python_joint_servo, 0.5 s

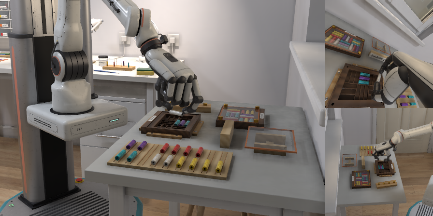R joints 3 0 121 8 26 -30, 601 18 57, 0 -2 -100, 99 14 0, 21, tips 24 37 155, 24 95 156, 9 64 89, -15 61 80, -31 59 72. Torso joints 313. Base. Camera 1339 -787 377, -68 68 -27, 71 71 1
arm.servo_j([0.044, -0.001, 2.116, 0.146, 0.459, -0.519])
arm.gripper.move(0.021)
arm.move_thumb(0.024, 0.037, 0.155)
arm.move_index(0.024, 0.095, 0.156)
arm.move_middle(0.009, 0.064, 0.089)
arm.move_ring(-0.015, 0.061, 0.080)
arm.move_little(-0.031, 0.059, 0.072)
torso.move(0.313)
base.move(0.000, 0.000, 0.000)

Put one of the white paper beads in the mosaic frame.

arm.servo_j([-0.003, 0.000, 2.158, 0.509, 0.565, -1.140])
arm.gripper.move(0.006)
arm.move_thumb(0.024, 0.043, 0.153)
arm.move_index(0.025, 0.089, 0.154)
arm.move_ring(-0.015, 0.061, 0.079)
arm.move_little(-0.030, 0.059, 0.072)
